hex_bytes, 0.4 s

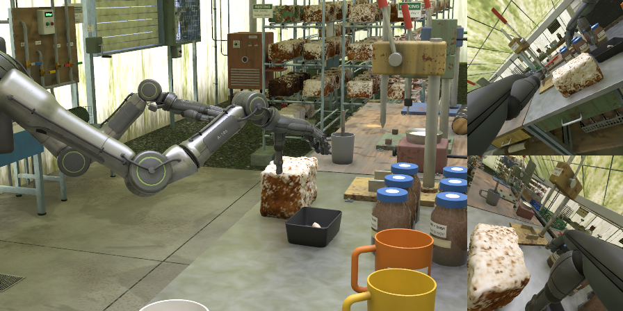R 179 446 1860, 24 95 19, 85 -30 43, 114, tips 18 -15 146, 25 125 148, 5 127 148, -15 128 144, -33 123 122. L -89 450 2155, 38 93 2, -92 37 12, 35, tips 66 -124 89, 32 -170 116, 5 -182 121, -21 -172 116, -47 -146 101. Camera 631, 0 23 97, 100 2 0

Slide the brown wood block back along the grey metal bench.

A628B685E8627F4B640007FB7517977FE8B477D7FF8B977D7FF89578D7F68AF7767FF801800800800800B10800800800800800800800800800800800800800800800
